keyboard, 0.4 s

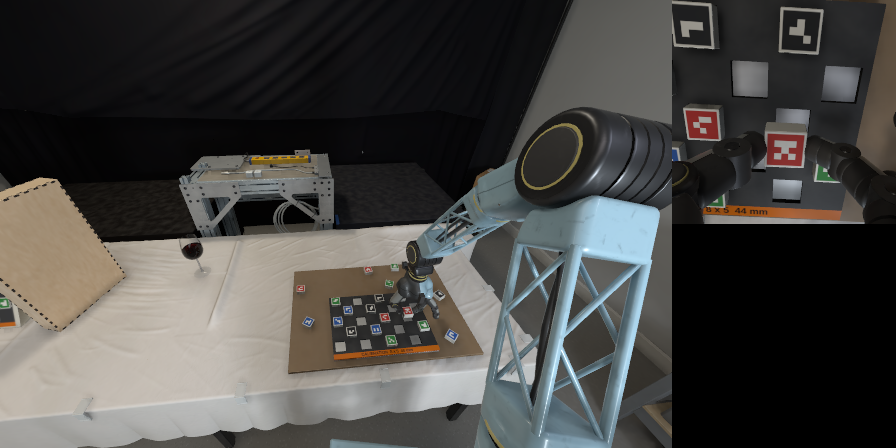R 262 766 540, -1 100 0, 100 1 10, 28, tips 0 -26 175, 30 95 176, 0 25 178, -30 96 176. Base. Head 5 35. Camera 1583, 0 58 82, 100 0 0

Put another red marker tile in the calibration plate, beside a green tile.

> d4 f1 w2 x15
